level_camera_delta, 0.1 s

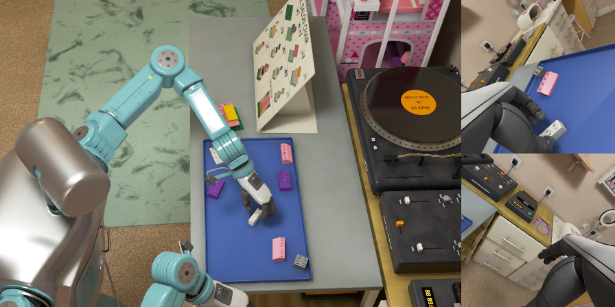R 20 1250 560, 0 100 0, 98 0 -18, 96, tips 15 -12 123, 21 106 124, 4 106 125. L 96 1453 964, 0 100 0, -83 0 55, 28, tips 15 -25 124, 21 -68 125, 4 -68 125. Base. Camera 1500, 1 78 63, 100 -2 0

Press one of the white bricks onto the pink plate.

R500500500 L499500501500500500501t500500500i500500500m500500500 B500500500
